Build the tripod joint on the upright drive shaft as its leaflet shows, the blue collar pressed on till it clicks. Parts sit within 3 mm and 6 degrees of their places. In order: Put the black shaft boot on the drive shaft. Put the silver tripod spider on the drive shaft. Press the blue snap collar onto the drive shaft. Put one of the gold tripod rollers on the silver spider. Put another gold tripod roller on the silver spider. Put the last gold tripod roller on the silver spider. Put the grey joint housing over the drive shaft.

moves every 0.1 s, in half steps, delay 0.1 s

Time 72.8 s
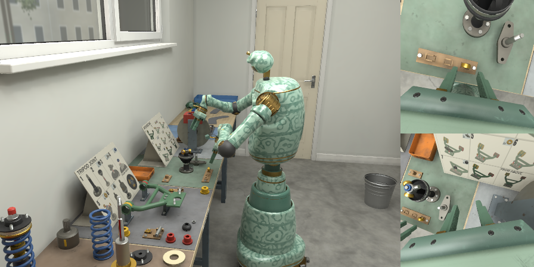C517 R484658795455588483466500594040e562632849 L515692730464593507515499599046e533643655

L504520500
hold
L500502500
hold
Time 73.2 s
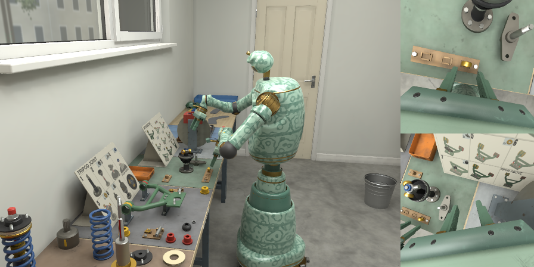C517 R484658795455588483466500594040e562632849 L516696730464593507517499599046e535644654

hold
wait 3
L492512500
L484524500
L478532500498500500500
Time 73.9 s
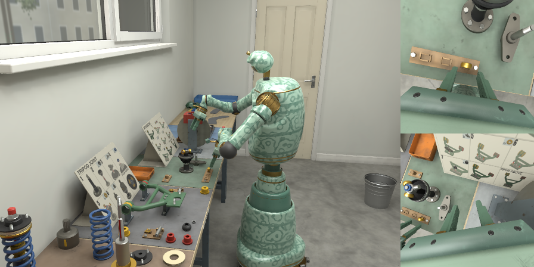C517 R484658795455588483466500594040e562632849 L515697730464593507517499599046e535644654

L478532500498498500500
L484526500
L490516500
hold
